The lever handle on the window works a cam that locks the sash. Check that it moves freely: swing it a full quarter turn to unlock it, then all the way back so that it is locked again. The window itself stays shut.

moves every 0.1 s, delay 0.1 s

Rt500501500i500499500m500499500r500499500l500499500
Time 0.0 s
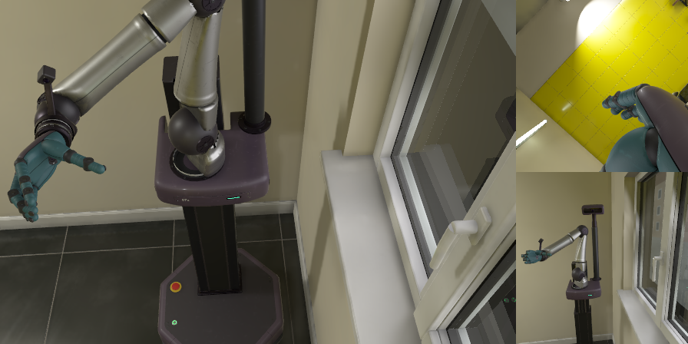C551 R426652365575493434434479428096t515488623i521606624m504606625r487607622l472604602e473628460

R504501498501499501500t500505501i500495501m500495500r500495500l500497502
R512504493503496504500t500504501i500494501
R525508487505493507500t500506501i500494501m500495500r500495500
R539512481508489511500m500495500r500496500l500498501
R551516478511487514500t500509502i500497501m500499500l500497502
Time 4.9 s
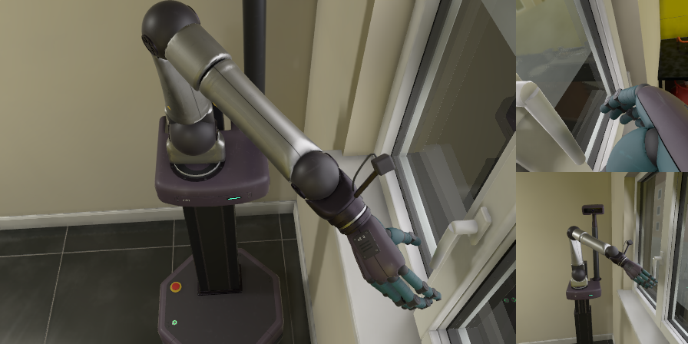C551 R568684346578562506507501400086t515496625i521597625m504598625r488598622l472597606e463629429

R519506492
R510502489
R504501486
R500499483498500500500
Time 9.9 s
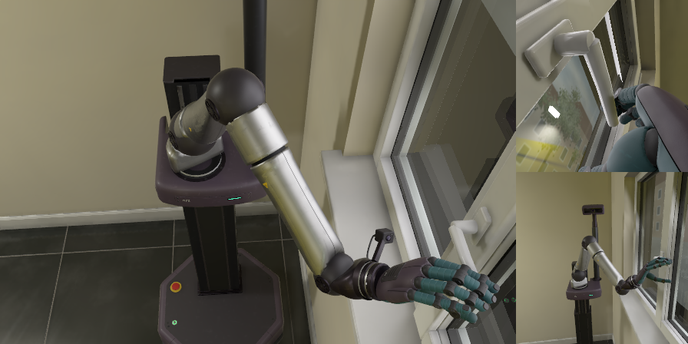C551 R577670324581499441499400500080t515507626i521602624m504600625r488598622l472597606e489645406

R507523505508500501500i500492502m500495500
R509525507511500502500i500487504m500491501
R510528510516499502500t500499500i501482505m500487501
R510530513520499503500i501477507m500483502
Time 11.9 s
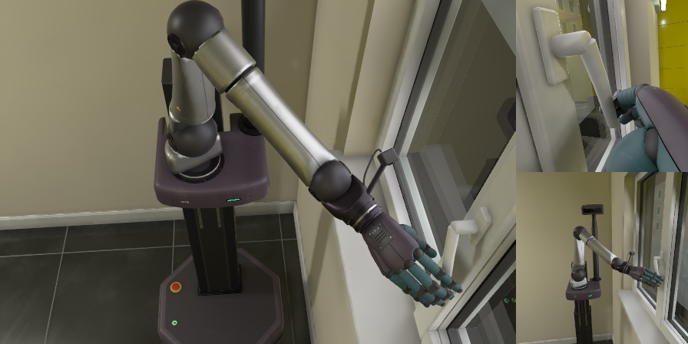C551 R576688349580555478503460408084t515496624i522596626m504595626r487598622l472597606e473629433

R504502536521497503500m500489499
R505501534518496502500i499476501
R505501531515496502500i499477501m500490499
R506500528512497502500
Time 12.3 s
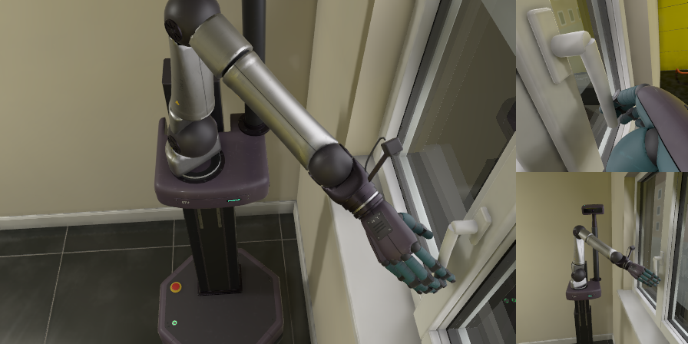C551 R575688355580560492504481402084t515496624i522596626m504595626r487598622l472597606e471628440

R506499526510497502500
R506499524508497501500m499490499
R505499523506498501500i500478502
R505500521504498501500m500490499
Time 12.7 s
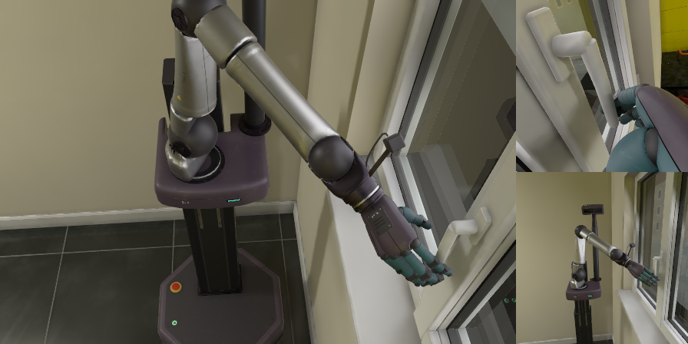C551 R575687358579561499505491400085t515496624i521596625m504597625r487598622l472597606e473628446

R505500520503498501500i500478502
R505500520503498501500i500478502
hold
R505500519502497501500m500490499
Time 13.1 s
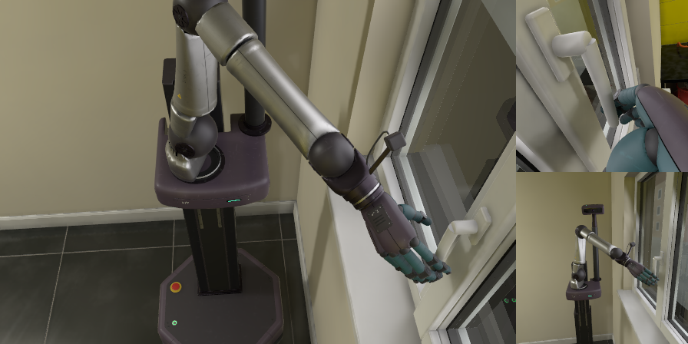C551 R575687359579561501505495400086t515496624i521597625m504597625r487598622l472597606e474627448

R505500519502497501500m501490500
R505500519502497501500
R505500519502498501500m501490500
R505500519502498501500
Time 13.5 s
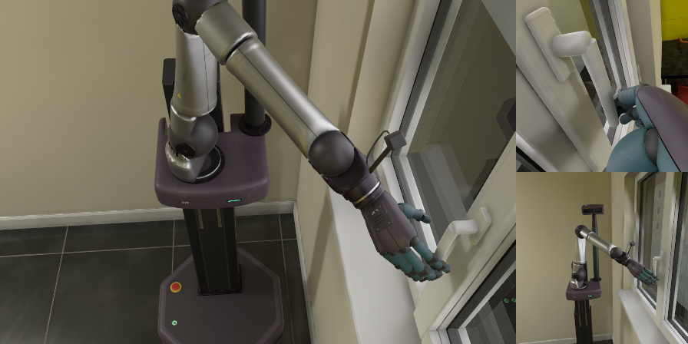C551 R575687360579561503505498400086t515496624i521598625m504597625r487598622l472597606e474627448

R505499519502498501500i501477503
R505499519502498501500
hold
hold
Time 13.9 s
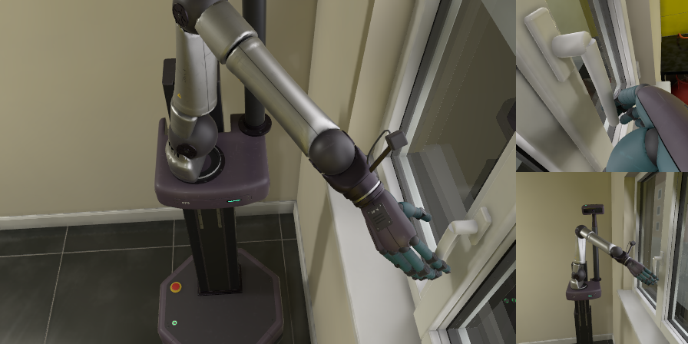C551 R575686360579561504505501400089t515496624i521601625m504599625r487598622l472597606e474627449

Ri501473503
Ri501472503m500487500
Ri500471503
Ri500471502m500486499
R505501517i500470502
R504501511
R502502505i500471502m501486500
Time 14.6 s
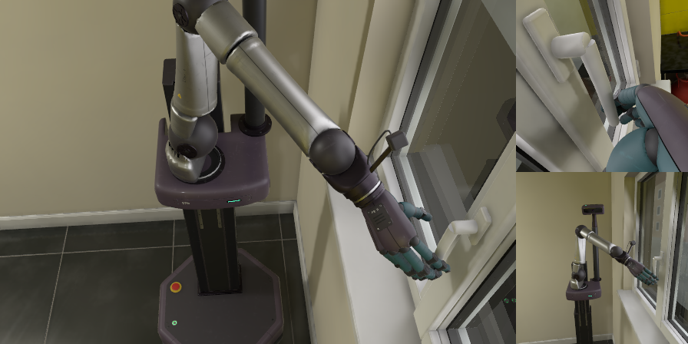C551 R575686360579561505505501400087t515496624i521598625m504599625r487598622l472597606e474627449

R499502500m501486500
R496502496499498501500t500494500i500479504m501493501r500505500l500505497
R489501496t500491499i500484503m500500501r500509500l500507496
R479500497i500488502m500505500r500507500
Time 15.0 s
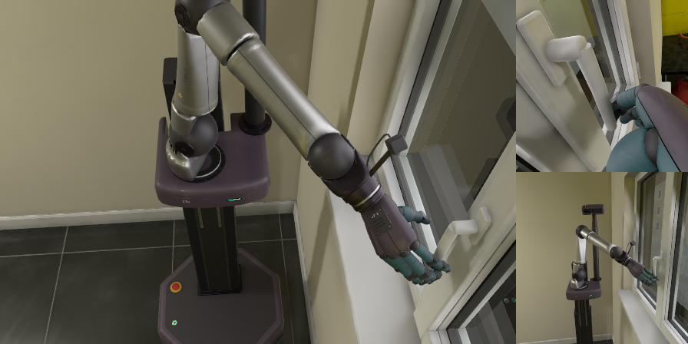C551 R574686358579561505506500400084t515493624i522592628m505592626r487601622l472598606e475628447

R462497496i499494501m499510500r500504500
R446492495i499498500m499511499l499504498
R434486495i499503499m499508499
R431482497i499513497m500505499
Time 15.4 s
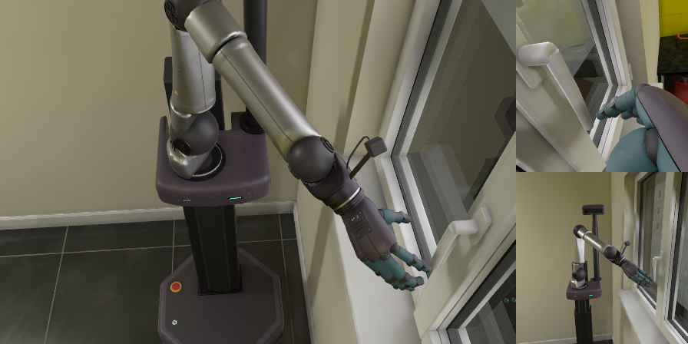C551 R563686357578562506507500400092t515488623i522587629m504603626r487607622l472602603e470627447

R438482500i500516497
R447483503i500513497
R459486505
R471489505
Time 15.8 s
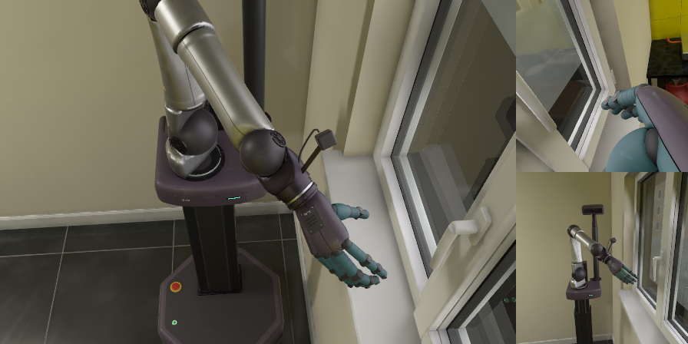C551 R545680356579562505507500400096t515488623i521605625m504606625r487607622l472604602e458627453

R482493504
hold
hold
R498499501
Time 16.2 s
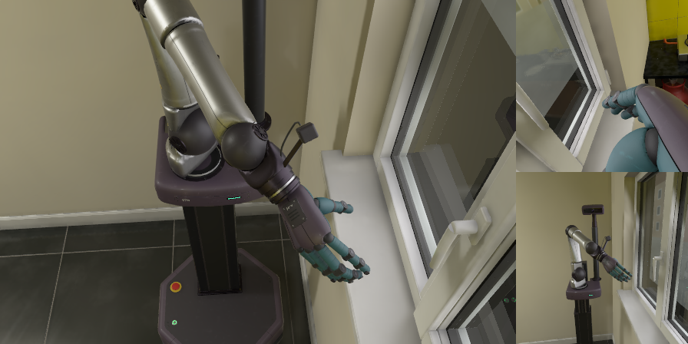C551 R539678357578562506507500400096t515488623i521606624m504606625r487607622l472604602e454627456

hold
hold
hold
hold
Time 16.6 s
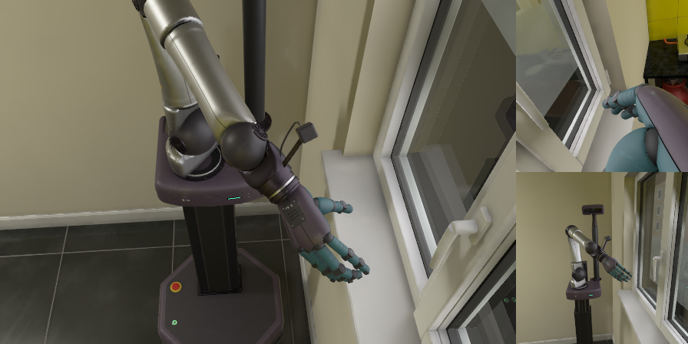C551 R539678357578562506507500400096t515488623i521606624m504606625r487607622l472604602e453627457

hold
hold
R499499500
